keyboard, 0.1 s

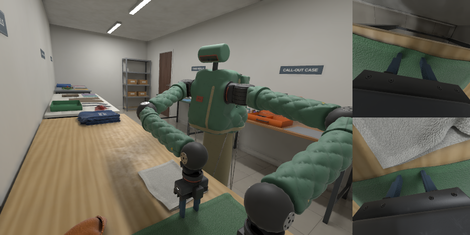R 71 448 483, 0 100 0, 85 0 53, 49. L 197 448 279, 0 100 0, -85 0 -53, 48. Base. Camera 1264, 1 24 97, 100 -6 0

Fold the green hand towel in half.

R> x1 L> x1
